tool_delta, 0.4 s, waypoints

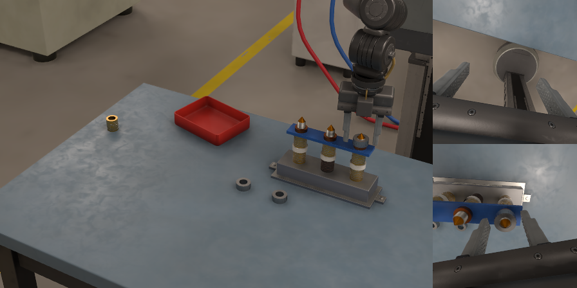R 304 850 1304, 0 100 0, 97 0 -23, 51. L 641 734 1357, 0 100 0, -89 0 46, 110. Base. Camera 1851, 0 55 83, 100 1 0

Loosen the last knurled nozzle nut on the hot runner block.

R500500502500500499472 L500500500 B500500500
